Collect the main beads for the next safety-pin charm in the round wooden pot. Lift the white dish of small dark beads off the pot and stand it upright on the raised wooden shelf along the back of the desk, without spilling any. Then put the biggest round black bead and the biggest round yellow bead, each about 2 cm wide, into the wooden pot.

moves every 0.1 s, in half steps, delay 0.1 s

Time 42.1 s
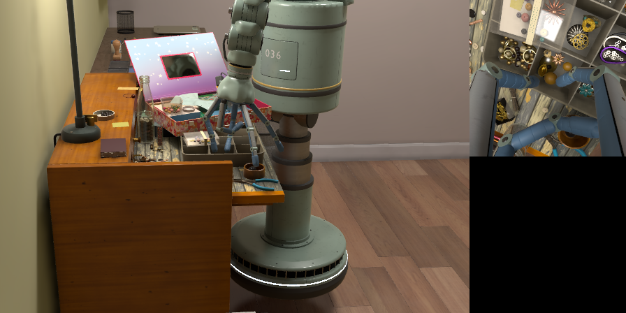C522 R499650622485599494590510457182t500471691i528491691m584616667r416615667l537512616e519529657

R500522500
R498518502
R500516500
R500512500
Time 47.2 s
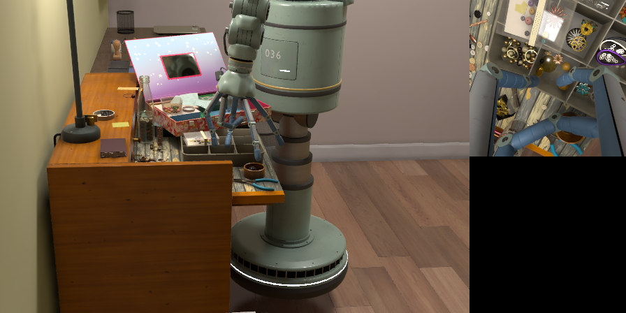C522 R500646623486599493592511461182t500470691i528491692m584616667r416615667l537512616e521526658

R508500495506478498500
R510502495506478498500
R510504497506478496500
R510504497506476496500
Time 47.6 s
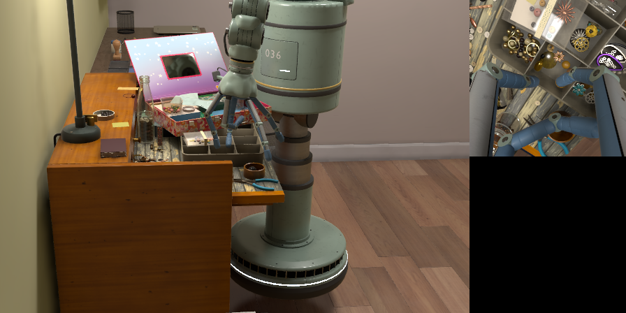C522 R502646622488599496597510477182t500470691i528491692m584616667r416615667l537512616e519527658

R510502497506476498500
R510502495506478498500
R509502493506478498500
R508502495506478498500
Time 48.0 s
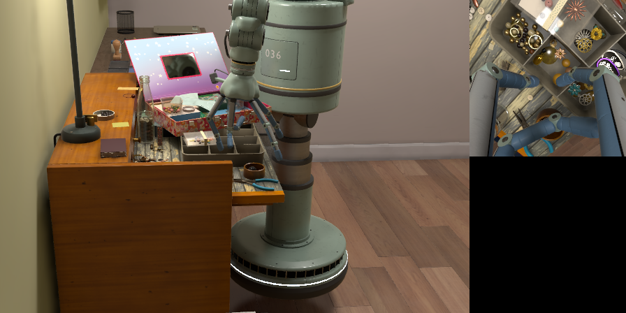C522 R504647622491600498599509494182t500470691i528491692m584616667r416615667l537512616e518529658

R510500497506478498500
R510502495506478496500
R510504495506478496500
R510506497506478498500
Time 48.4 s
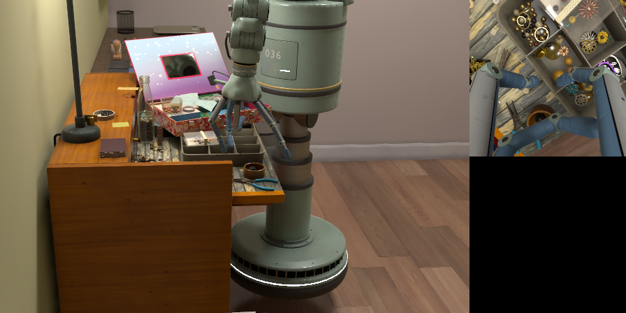C522 R506647621494600502599506511182t500470691i528491692m584616667r416615667l537512616e516531657

R508508495506480498500
R506516498506482498500
R504522502506484498500
R506522500502486500500
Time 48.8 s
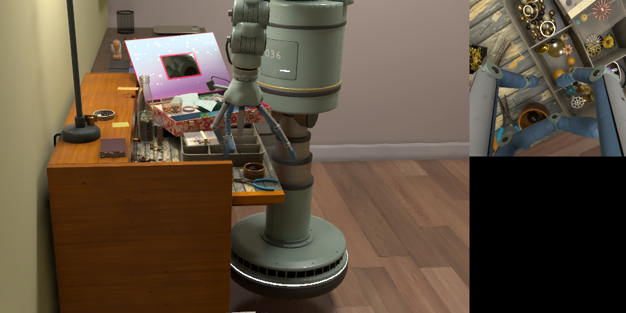C522 R508650621495600505597504525182t500470691i528491692m584616667r416615667l537512616e515535656

R504520498500492500500
R500518500500496500500
R494512500
R488508501i505498502
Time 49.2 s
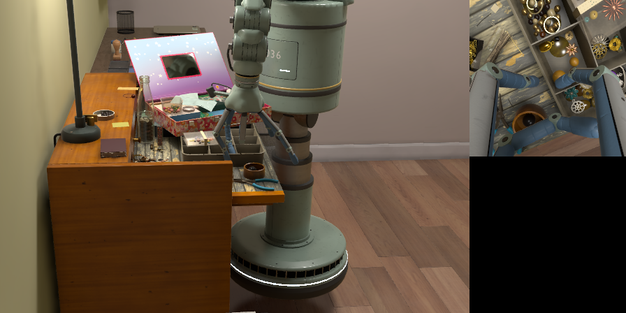C522 R508653621495600506595503531182t500470691i525492690m584616667r416615667l537512616e515539655

R484506501
R484502499i504499501
R484502499
R484498501i499500500
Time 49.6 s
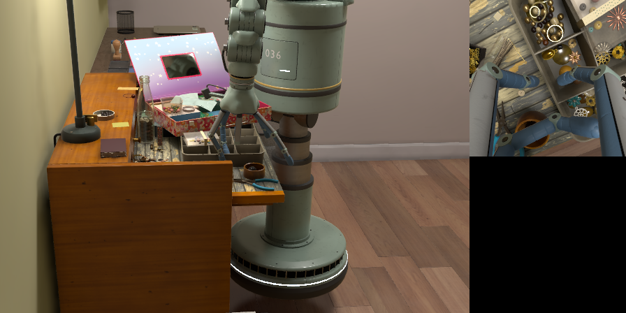C522 R505654621495600506595503530182t500470691i530490692m584616667r416615667l537512616e513541655

R488488503i498501499
R492476503500502500500
R496472504498510502500
R498476504496516502500
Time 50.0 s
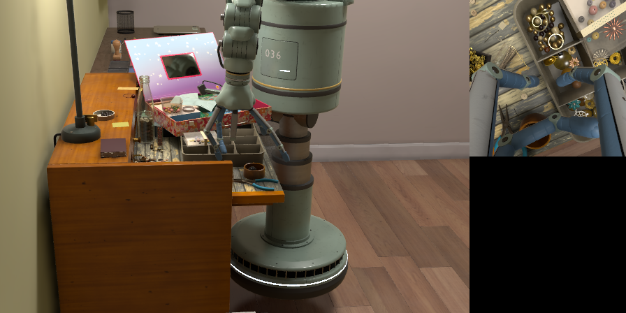C522 R503650621495600505596503529182t500470691i528491691m584616667r416615667l537512616e511539656

R500482502494518502500
R500492502494520502500
R502498506496520502500
R502498504494520504500
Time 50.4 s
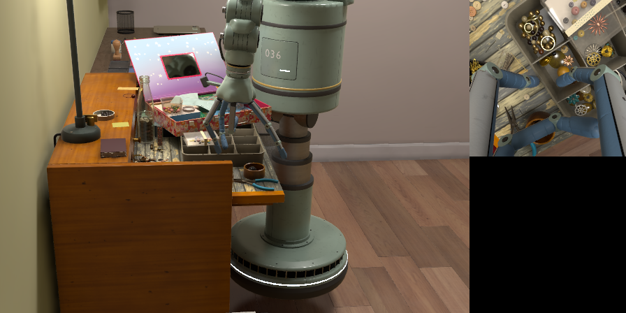C522 R503648622493600503599506515182t500470691i528491691m584616667r416615667l537512616e513533657

R500498502494520504500
R500498504494520504500
R500500504494522502500
R502500502494522504500
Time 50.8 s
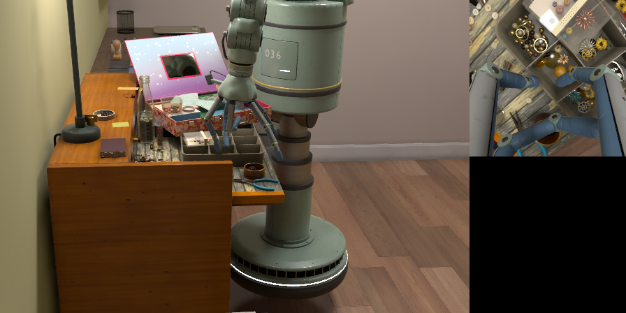C522 R503647622490600499600510500182t500470691i528491691m584616667r416615667l537512616e516530658

R500500504494522504500
R500500504494522504500
R500498504494522504500
R502500502494520502500
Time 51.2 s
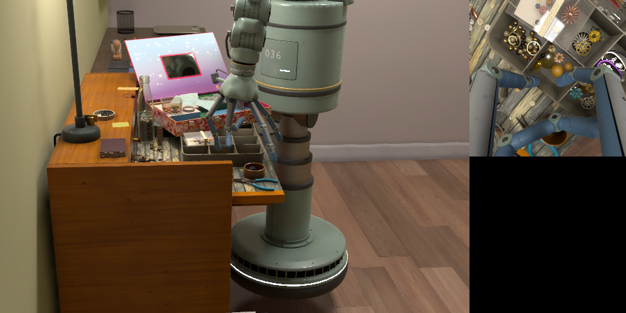C522 R502647623487599497598512483182t500470691i528491691m584616667r416615667l537512616e520528657

R502502504496516502500
R500502504498512502500
hold
hold
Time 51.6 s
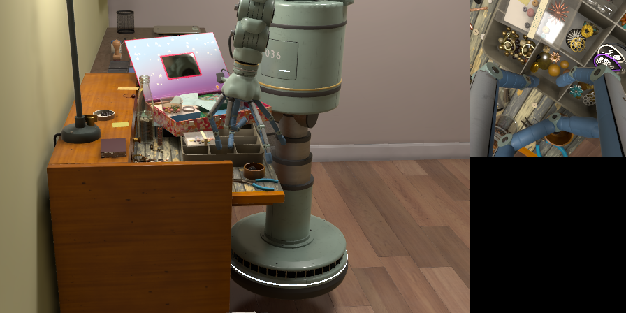C522 R503647623485599496595513472182t500470691i528491691m584616667r416615667l537512616e522527657

R500500500502500498500
R500502502508500497500
R498504504512502495500
R495506508515502493500
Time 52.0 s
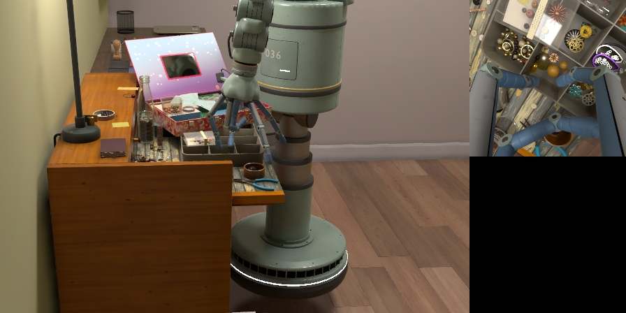C522 R503648624486599499595513473182t500470691i528491691m584616667r416615667l537512616e521528657

R492502505517500493500
R494506506517500493500
R498510504517502491500
R496516504515502493500
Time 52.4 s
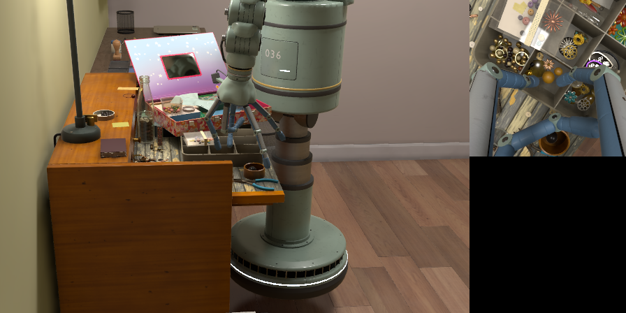C522 R502649626492599512596511473182t500470691i528491691m584616667r416615667l537512616e515533654

R494526504512500495500
R498530500508500497500
R500528500
R500520496
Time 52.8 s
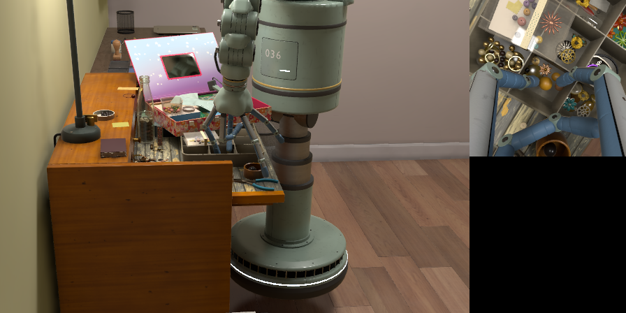C522 R502654627496598519596509473182t500470691i528491691m584616667r416615667l537512616e511543652

R502516498
R502512496i501500502
R502510496i502499502
R500502496i502499502
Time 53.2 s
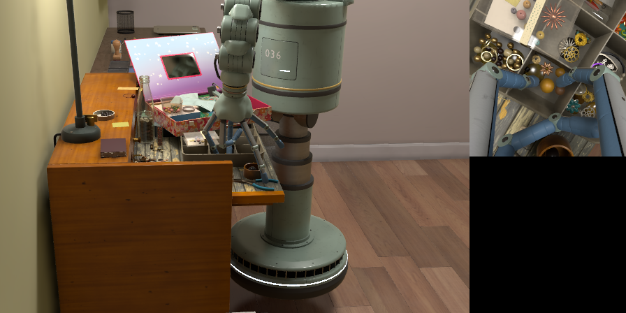C522 R502657626496598520596510473182t500470691i528491691m584616667r416615667l537512616e511547652

Ri502499501
Ri501500500
hold
Ri499500498
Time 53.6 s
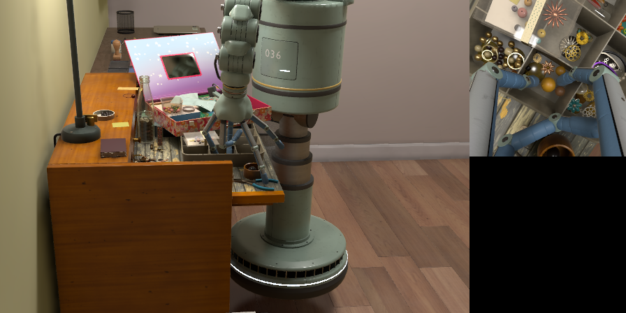C522 R502657626496598519596510473182t500470691i529491692m584616667r416615667l537512616e511548652

Ri500500499
hold
Ri500500501
hold
R502500500
R504500500
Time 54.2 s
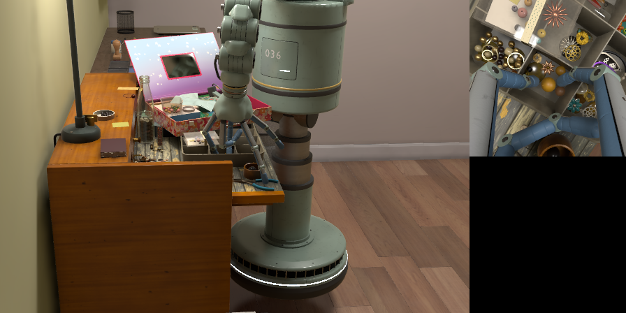C522 R502657626496598519596509473182t500470691i528491692m584616667r416615667l537512616e511548652

hold
hold
hold
Rt500505500i496501500
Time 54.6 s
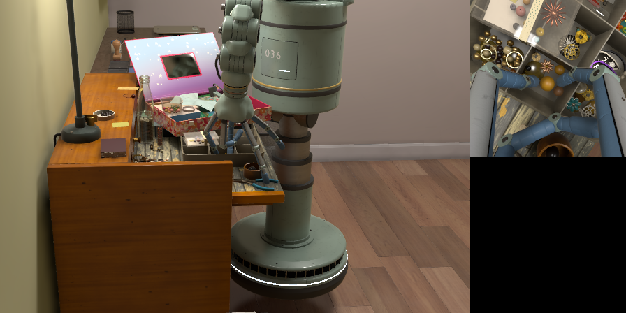C522 R502657626496598519596510473182t500470691i528491692m584616667r416615667l537512616e511547652

hold
Ri496501500
Rt500503500i496501499
Rt500504499i495502499
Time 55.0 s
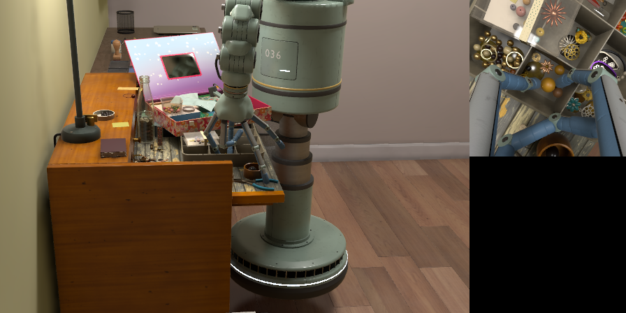C522 R502657626496598519596510473182t500474692i526492692m584616667r416615667l537512616e511547652

Rt500505499i493502498
Rt500505498i493502498
Rt500505498i492503498
hold
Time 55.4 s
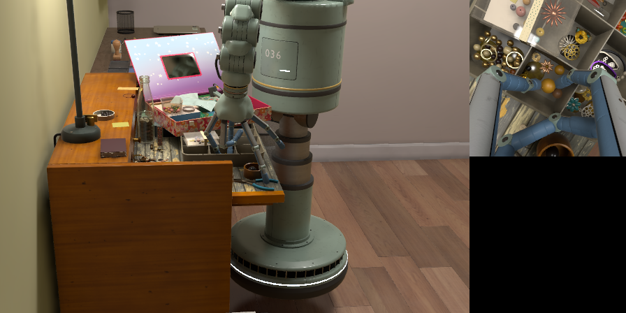C522 R502657626496598519596510473182t500476691i524492692m584616667r416615667l537512616e511547652

hold
R500490498
R500478498
R500462498
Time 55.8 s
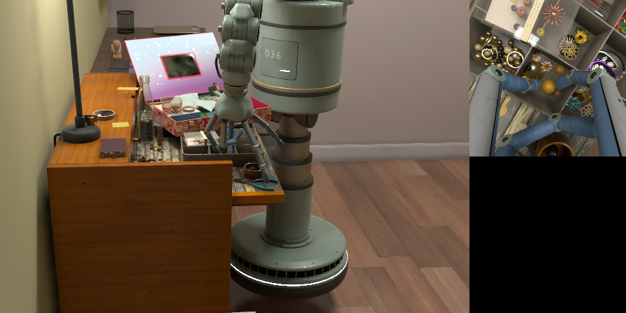C522 R502655626496598519596509473182t500476691i524492692m584616667r416615667l537512616e511547652

R502454498
R504460500
R502472500
R500486500
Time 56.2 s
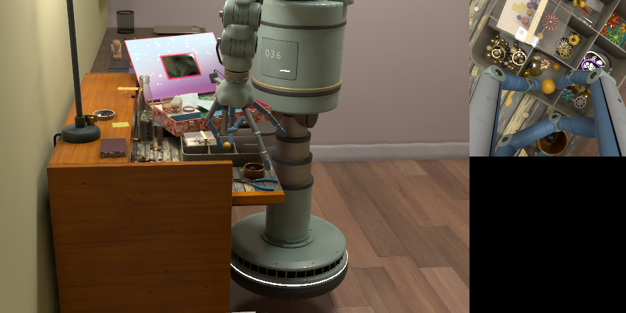C522 R503647625495598519596510473182t500476691i524492692m584616667r416615667l537512616e512539652

hold
hold
hold
R505498492498500496500
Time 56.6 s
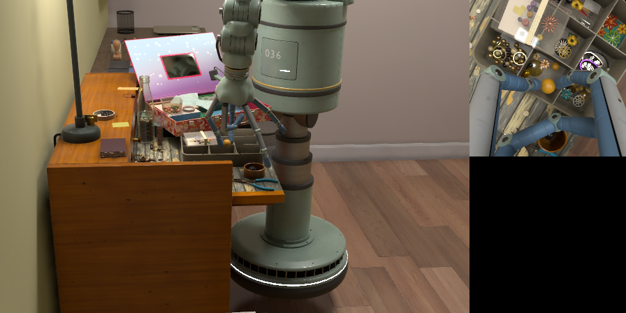C522 R503646625496598519596510473182t500476691i524492692m584616667r416615667l537512616e512538652

R515498483496500494500
R526496472491500489500
R537496461489500485500
R542494453486502481500
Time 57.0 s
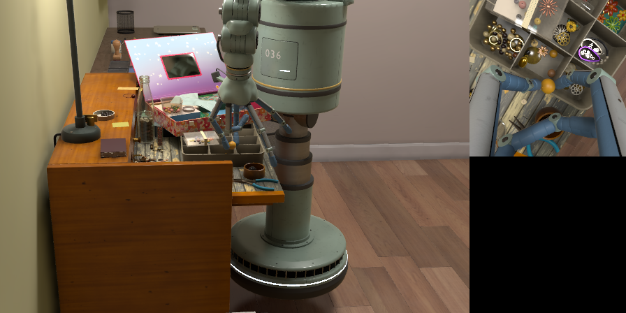C522 R507645621501599515596503473182t500476691i524492692m584616667r416615667l537512616e511539652

R550494448484502477500
R552500450484502477500e490518501
R546506452484502479500
R534522467489500485500e496522496
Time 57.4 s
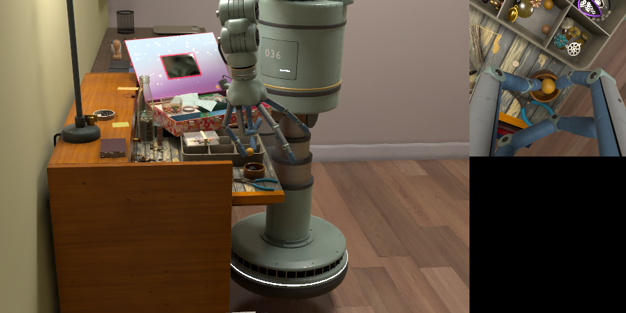C522 R518645609516599505595485472182t500476691i524492692m584616667r416615667l537512616e510542652

R517534485493500491500
R508532493e505514490
R502520496e509500487
R500510500e506496494
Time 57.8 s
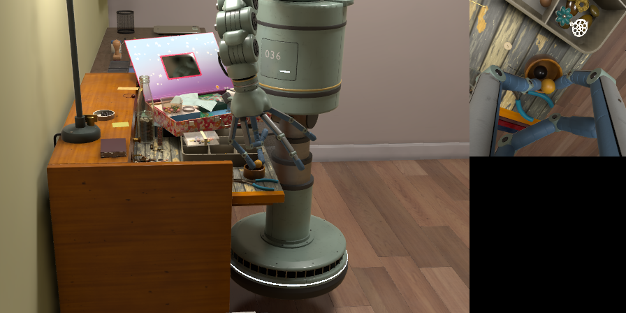C522 R522650605522597501594479473182t500476691i524492692m584616667r416615667l537512616e509548650

Re500498502
hold
R500500500t500499501i500500499
Ri501500499
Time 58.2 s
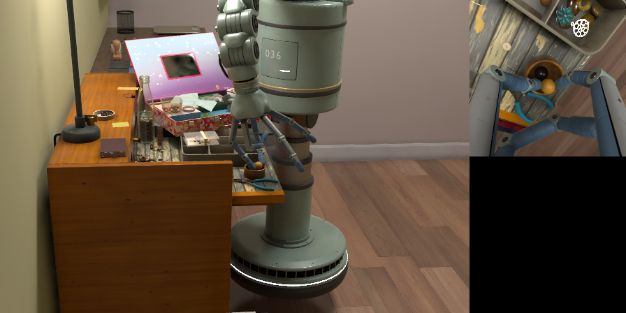C522 R522651606522598501594479473182t500476691i524492692m584616667r416615667l537512616e510547650

Rt500493501i506498500
Rt500494499i506498500
Rt500495498i507498500
Rt500499498i503499500
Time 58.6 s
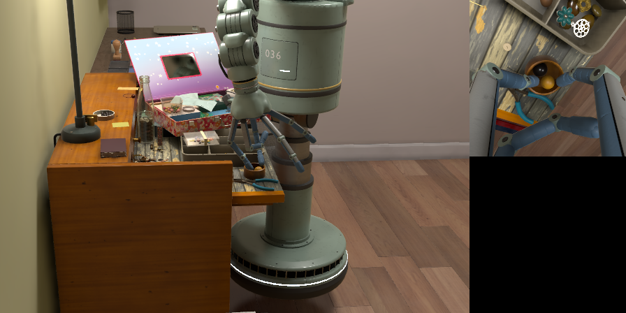C522 R522651606522598501594479473182t500469691i529491691m584616667r416615667l537512616e510548650

Rt500501499i500500501
Rt500503500i497501501
Rt500502501i496501502
Ri495502501
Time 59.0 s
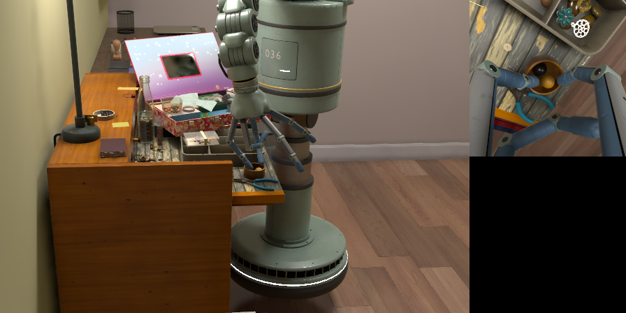C522 R522651606522598501594479473182t500471690i529490692m584616667r416615667l537512616e510547650

Ri495501501
Ri497501499
Ri499500498
Ri504499499
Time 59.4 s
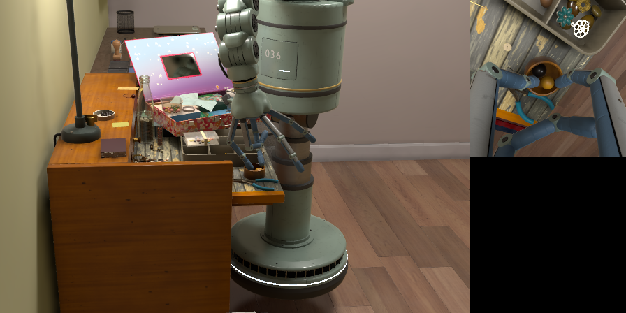C522 R522651606522598501594479473182t500471691i525492692m584616667r416615667l537512616e510547650

Ri505498499
R500498500i503499500
R500490500
R500478500
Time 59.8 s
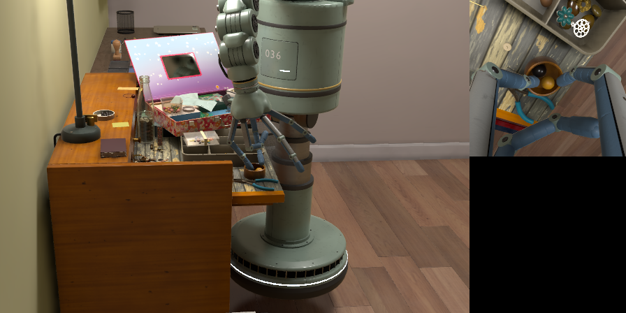C522 R522651606522598501594479473182t500471691i529491691m584616667r416615667l537512616e510547650

R502460502496500502500
R504448504492500503500
R509446513486500505500
R510450521481502510500e532412544
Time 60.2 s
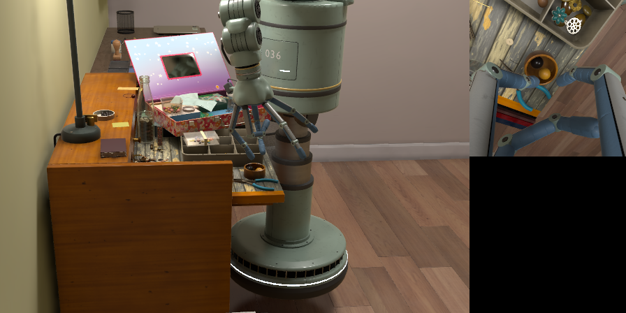C522 R523642606521598496594479474182t500471691i529491691m584616667r416615667l537512616e511538651

R510458531477502512500t500499500e550420554
R509468533477502512500e567438555
R504476528479502512500e572460548
R504484526483502509500e575476538
